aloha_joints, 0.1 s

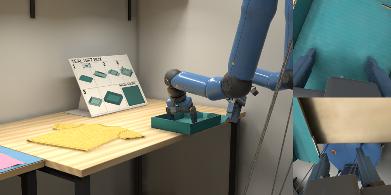R joints 34 -8 103 23 -104 -21, 347 -291 5, 6 42 -91, -13 -90 -42, 49. L joints -22 9 85 25 -82 -65, 467 -42 20, 3 -47 -88, -100 -6 0, 92. Torso joints 699. Base. Camera -302 1498 414, 52 -84 -17, -85 -53 0
[-0.380, 0.153, 1.487, 0.445, -1.429, -1.142, 0.98, 0.585, -0.142, 1.791, 0.406, -1.822, -0.371, 0.52, 0.699, 0.000, 0.000, 0.000]

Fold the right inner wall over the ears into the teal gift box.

[-0.384, 0.152, 1.461, 0.440, -1.399, -1.150, 0.98, 0.560, -0.144, 1.843, 0.412, -1.864, -0.329, 0.53, 0.699, 0.000, 0.000, 0.000]
